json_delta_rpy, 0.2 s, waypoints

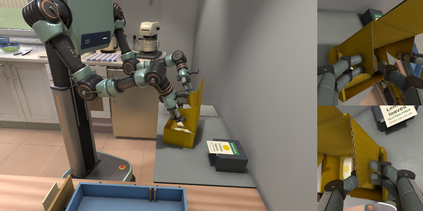R 625 -122 152, 43 32 -85, 8 -95 -32, 0, tips 0 -9 146, 12 7 146, -12 7 146. L 611 68 179, 45 -65 -60, -22 -74 64, 26, tips 0 22 146, 12 -22 147, -12 -20 147. Base. Camera 759 -810 562, -30 84 -46, 93 35 4

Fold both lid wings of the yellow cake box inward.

{"right": {"position": {"x": 0.3, "y": 0.7, "z": -1.1}, "rotation": {"roll": 0.0, "pitch": -0.1, "yaw": 0.0}, "thumb": {"thumb_x": 0.0, "thumb_y": 8.0, "thumb_z": -4.0}, "index": {"index_x": 0.0, "index_y": -3.5, "index_z": -1.3}, "middle": {"middle_x": 0.0, "middle_y": -3.0, "middle_z": -1.0}}, "left": {"position": {"x": -0.1, "y": -1.2, "z": -1.2}, "rotation": {"roll": 0.1, "pitch": 0.0, "yaw": 0.0}, "grip": 0.19, "thumb": {"thumb_x": 0.0, "thumb_y": -0.3, "thumb_z": -0.1}, "index": {"index_x": 0.0, "index_y": 1.9, "index_z": 0.5}, "middle": {"middle_x": 0.0, "middle_y": 0.4, "middle_z": 0.0}}, "base": {"forward": 0.4, "left": 0.1, "turn_left": 0.1}}
